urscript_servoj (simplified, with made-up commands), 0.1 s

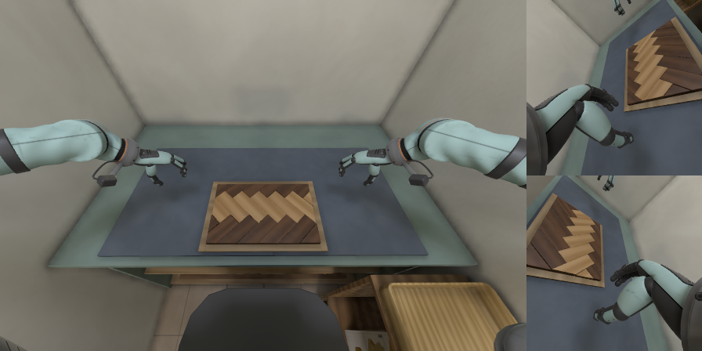R joints 54 88 -52 116 116 -54 -4, 444 -265 172, 0 0 -100, 57 82 0, 55, tips 13 5 105, 20 73 105, 5 73 105. L joints 81 92 -85 117 119 -42 -11, 443 265 172, 0 1 -100, -57 82 0, 51, tips 12 -7 104, 20 -71 105, 6 -72 105. Torso joints 268. Base. Head 0 45. Camera 125 0 570, 63 0 -77, 0 -100 0
right: servoj([0.9414, 1.5390, -0.9104, 2.0293, 2.0222, -0.9429, -0.0711])
right: rq_move(81)
right: set_thumb([0.013, 0.005, 0.105])
right: set_index([0.020, 0.073, 0.105])
right: set_middle([0.005, 0.073, 0.105])
left: servoj([1.4074, 1.6084, -1.4843, 2.0497, 2.0743, -0.7347, -0.1834])
left: rq_move(93)
left: set_thumb([0.012, -0.007, 0.104])
left: set_index([0.020, -0.071, 0.105])
left: set_middle([0.006, -0.072, 0.105])
set_torso([0.268])
set_base([0.000, 0.000, 0.0000])
set_head([-0.0014, 0.7839])

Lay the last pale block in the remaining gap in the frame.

halt
